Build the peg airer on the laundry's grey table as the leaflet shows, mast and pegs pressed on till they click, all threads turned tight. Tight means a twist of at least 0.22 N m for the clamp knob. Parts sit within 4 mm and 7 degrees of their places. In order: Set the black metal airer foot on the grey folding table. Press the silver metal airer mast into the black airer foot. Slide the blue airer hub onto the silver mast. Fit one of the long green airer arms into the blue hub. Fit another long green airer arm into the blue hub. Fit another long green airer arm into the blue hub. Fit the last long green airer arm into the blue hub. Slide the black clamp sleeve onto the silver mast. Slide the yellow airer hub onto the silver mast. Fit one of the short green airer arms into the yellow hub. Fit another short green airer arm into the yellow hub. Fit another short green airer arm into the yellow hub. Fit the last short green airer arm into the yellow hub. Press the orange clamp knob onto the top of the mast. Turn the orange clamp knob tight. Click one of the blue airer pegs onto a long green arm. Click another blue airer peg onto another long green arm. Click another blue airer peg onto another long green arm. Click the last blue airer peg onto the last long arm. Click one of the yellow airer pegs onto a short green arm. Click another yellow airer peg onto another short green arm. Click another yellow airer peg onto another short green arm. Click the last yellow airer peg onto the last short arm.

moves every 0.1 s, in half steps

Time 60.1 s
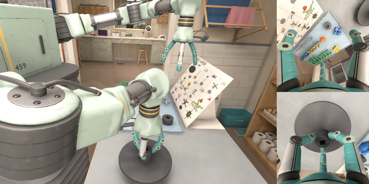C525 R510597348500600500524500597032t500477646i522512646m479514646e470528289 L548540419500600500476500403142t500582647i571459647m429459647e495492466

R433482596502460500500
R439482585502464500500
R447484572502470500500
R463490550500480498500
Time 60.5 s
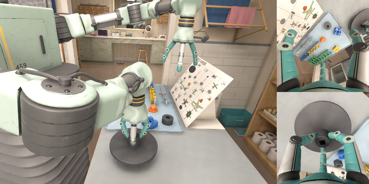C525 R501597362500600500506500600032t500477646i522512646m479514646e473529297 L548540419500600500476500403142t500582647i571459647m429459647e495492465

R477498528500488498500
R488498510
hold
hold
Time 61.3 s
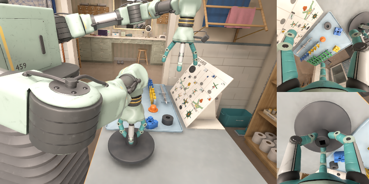C525 R499599366500600500500500600032t500477646i522512646m479514646e473531300 L548540419500600500476500403142t500582647i571459647m429459647e495492465

R496480499
R496480499
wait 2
R496492499498510500500
R498506500498520500500
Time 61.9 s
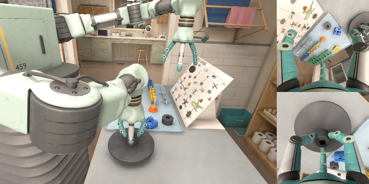C525 R499600366500600500503500600032t500477646i522511646m480514646e473531300 L548540419500600500476500403142t500582647i571459647m429459647e495492465

R496514499498520500500
R498528500t500519491i476487486m523485486
R498516500t500507498i492495497m508495497
Rt500499500i501500500m500501500
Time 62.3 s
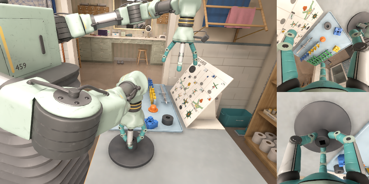C525 R499605366500600500511500599034t500476646i523512646m479514647e473535302 L548540419500600500476500403142t500582647i571459647m429459647e495492465

Rt500498500i502501500m498501500
Rt500497499i502502499m498502499
Rt500497499i503502499m497502499
Rt500489500i508506500m491504500
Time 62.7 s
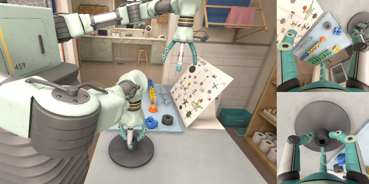C525 R499605366501600500510500599041t500472646i525514646m476516646e473535302 L548540419500600500476500403142t500582647i571459647m429459647e495492465

Rt500487501i508505501m491504501
R494500497t500491501
Rt500497500m496501500
Ri501501500
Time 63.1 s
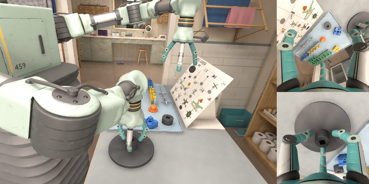C525 R499605366500600499510501599059t500461647i532518647m468519647e473535302 L548540419500600500476500403142t500582647i571459647m429459647e495492465

Ri501501500
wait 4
R498498498
hold
hold
R498474498 L496476499t500492500i493504500m507504500
R496446497 L496458501500498500500t500488500i489506500m511506500
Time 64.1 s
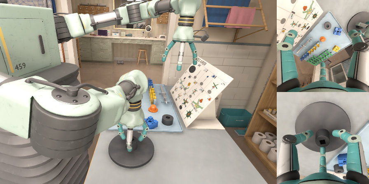C525 R499603366500600499510501599060t500462646i533519647m467519646e473535301 L548539419500600500476500403140t500578647i567461647m433461647e495491465

R495404495 L495452515502486498500t500489500i490506500m510506500
R490374488502498498500t500496500i504502500m496502500 L493462537503470494500t500491500i491505500m509505500
R477356468507492493500t500487500i511507500m488506500 L493492576505444493500t500494500i490506500m510506500
R465354445510486490500t500479500i518511500m482510500 L493522608508422489500t500495500i490506500m510506500
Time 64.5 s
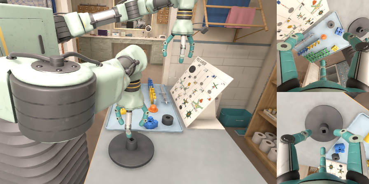C525 R498586364502600501509499600068t500458646i536521647m464521647e474523297 L548534425502600502492502400116t500567647i557467647m443467647e493488468

R449364420515480484500t500475500i523513500m477513500 L492550629510406488500t500495500i491505500m509506500
R440376402518474481500t500473500i524514500m476514500 L493568635510400488500t500493500i490506500m510506500
R430392386520470477500t500478500i520511500m480512500 L493580633510400488500t500492500i490506500m510506500
R426404377523468475500t500484500i515508499m485509499 L492588629512402488500t500492500i490506500m510505500
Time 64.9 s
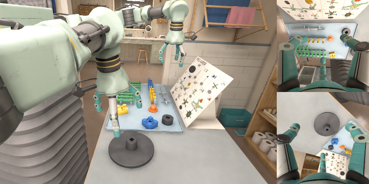C525 R487561346514598514492487599137t500423647i566538647m434538647e463511274 L547547451506599511555506417089t500558647i543475647m457475647e486496483

R421418371523466475500t500493500 L493594625512406488500t500492500i490506500m510506500
R420428366525464474500t500496500 L493602621512410488500t500492500i490506500m510506500
R416440362525464472500t500499500i501501500 L494610617510414488500t500491500i489506500m511506500
R416450362525464472500 L495616611510418488500t500491500i489506500m511506500
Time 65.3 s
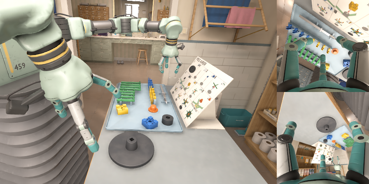C525 R474549324525591532468477592142t500418647i571541646m429541646e433511246 L547565473504598520590505458065t500548647i532482647m468482647e481507491

R419468368525466474500 L495622601508426489500t500488500i490506500m510506500
R429484382522470477500 L495628588508436491500t500488500i495503500m505503500
R448504412515478482500 L496626568505450493500t500487500i496502500m504502500
R467516444510484488500 L498618548505464495500
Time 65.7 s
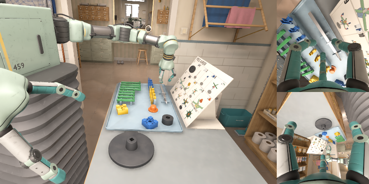C525 R463546306530583546451472582142t500418647i572541646m429541646e394514234 L546585486500597525600502491046t500535647i525486647m475486647e479519493

R484516473 L499594526503480494500t500494498i490506496m510506496
L500570512t500496500i499501500m501500500
L499536504t500493498i493504497m507504497
R496498499 L498514502t500487496i488507494m512507494
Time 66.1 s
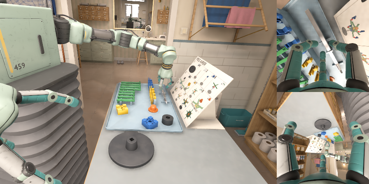C525 R461549303530581549447471580142t500418647i571541646m429541646e387514234 L547599490500597526600500500031t500526646i519489645m481489645e480526492

L496500499500500500500t500499500i503498501m497498501
L496496499
hold
hold
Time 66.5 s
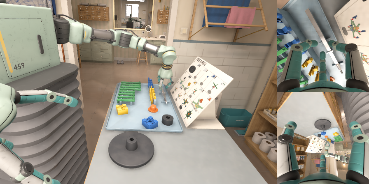C525 R461549303530582549447471580142t500418647i571541646m429541646e387514234 L547599490500597526600500500036t500526646i522487646m478487646e480526492

hold
L498496500
R500498502 L496494499
hold
hold
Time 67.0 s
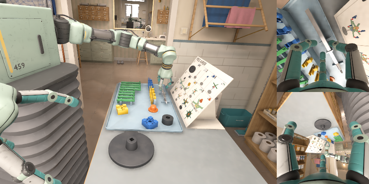C525 R461549303530582549447471580142t500418647i571541646m429541646e387514234 L547599490500597526600500500037t500527646i523487647m477487647e480526492

hold
L498508500
L498518502
L498530500
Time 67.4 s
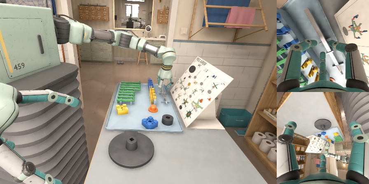C525 R461549303530582549447471580142t500418647i571541646m429541646e387514234 L547601490500597526600500500037t500527646i523487647m477486647e480527492

L498534500
L498534500
L498526500
L498516502
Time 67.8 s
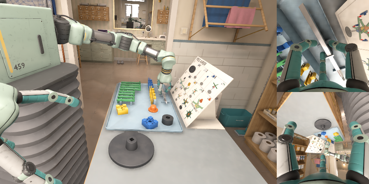C525 R462549303530582549447471580142t500418647i571541646m429541646e387514234 L547607490500597526600500500037t500527646i523487647m477486647e481530490

R496498499
hold
Lt500497500i496502500m503502500
Lt500496500m504503500
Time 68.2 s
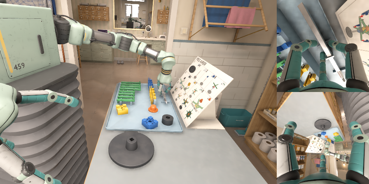C525 R461549303530582549447471580142t500418647i571541646m429541646e387514234 L547608490500597526600500500034t500525646i522487647m478487647e481530490

Li496503500m504503500
Lt500496500i496503500m504503500
Lt500496500i496503500m504502500
Lt500496500i495502500m504502500
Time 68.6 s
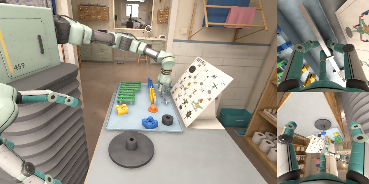C525 R461549303530582549447471580142t500418647i571541646m429541646e387514234 L547608490500597526600500500024t500520646i517490647m483490647e481530490

Lt500496501i495502500m505502500
Lt500496501i495503500m505503500
Lt500501500i495503500m505503500
Li495504499m500501499
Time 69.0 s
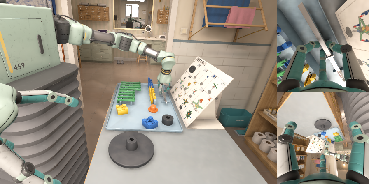C525 R461549303530582549447471580142t500418647i571541646m429541646e387514234 L547608490500597526600500500018t500519647i513492648m487492648e481530490

Li494504499
L498498500t500493497i494504496m507505496
Lt500482493i483511489m520512489
Lt500474486i474516478m529517479
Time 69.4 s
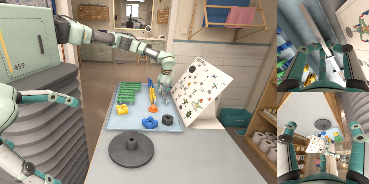C525 R461549303530582549447471580142t500418647i571541646m429541646e387514234 L547608490500597526600500500008t500518646i506493645m493494644e481530490

Lt500472484i474518477m527518478
Lt500473484i475518477
hold
hold
L498474500
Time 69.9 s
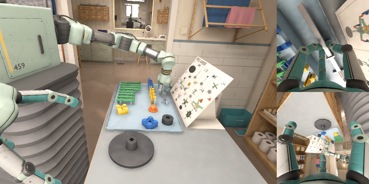C525 R461549303530582549447471580142t500418647i571541646m429541646e387514234 L547608490500597526600500500007t500517646i505494644m495494644e481530490

L496450497
L494416489496502501500
L488394474491504503500
L477386445480508509500
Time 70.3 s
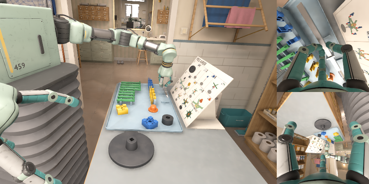C525 R461549303530582549447471580142t500418647i571541646m429541646e387514234 L546594487499597523600501498007t500517646i505493644m495494644e479524493

L466392417471514513500
L458406391462518518500
L452418378456520521500
L450432369452522522500
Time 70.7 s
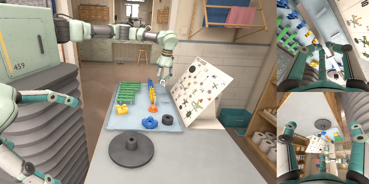C525 R461549303530582549447471580142t500418647i571541646m429541646e387514234 L538578468490600502599510487007t500517646i505493644m495494644e478517494

L448442365452524522500e515502484
L447450363449524524500
L447458361449524524500
L447464359449524524500
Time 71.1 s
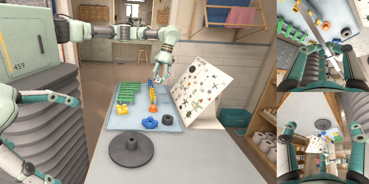C525 R461549303530582549447471580142t500418647i571541646m429541646e387514234 L530571447477595479594516471007t500517646i505493644m495494644e481518492

L448468357449524524500
L446472357447524523500
L446478357447524523500
L446484355447524523500
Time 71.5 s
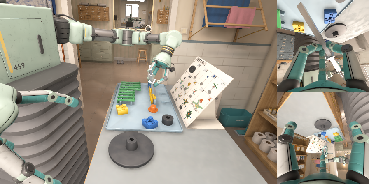C525 R461549303530582549447471580142t500418647i571541646m429541646e387514234 L521566422460581457586517453007t500517646i505493644m495494644e485523486

L446488355447524525500
L446492355447524525500
L446496355447524525500
L446502355447522523500i477519478m524517478
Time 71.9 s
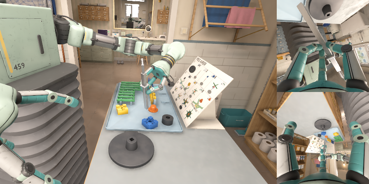C525 R461549303530582549447471580142t500418647i571541646m429541646e387514234 L510564393439554442574511434007t500517646i505494644m495494644e490534475

R498498502 L446510357450522522500
L451520372454520520500
L458530391460518517500t500474485i475518478
L470536428474512512500
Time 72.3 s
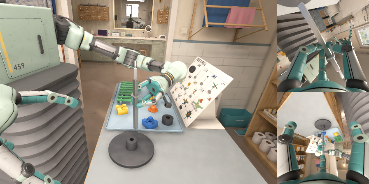C525 R461549303530582549447471580142t500418647i571541646m429541646e387514234 L502566373428532439565502424007t500517646i506494644m495493644e493548458

L481536458484506507500i475518477
L491524484
hold
hold
